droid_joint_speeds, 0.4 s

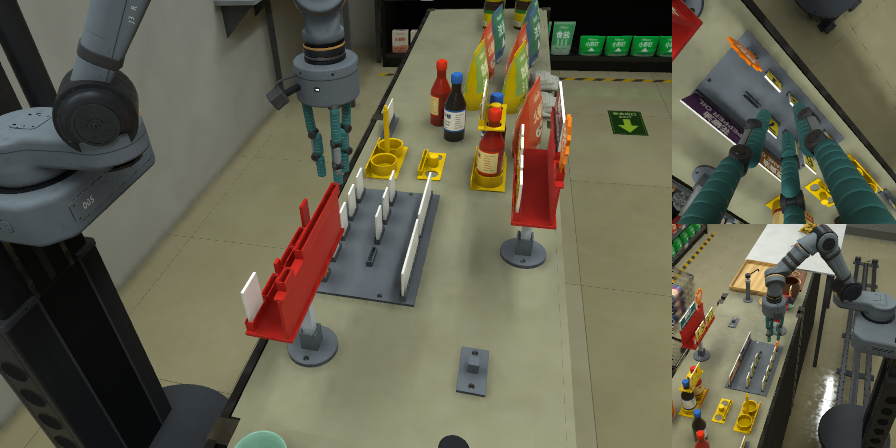R joints -2 -32 24 111 -14 54 -71, 493 193 173, -2 -1 -100, -100 -1 2, 32. Torso joints 859. Base. Camera 763 -552 649, -28 75 -60, 95 29 -9

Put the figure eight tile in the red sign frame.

[-0.28, -0.01, 0.53, -0.28, 0.09, -0.30, 0.37, 0.75, 0.000, 0.000, 0.000, 0.000]
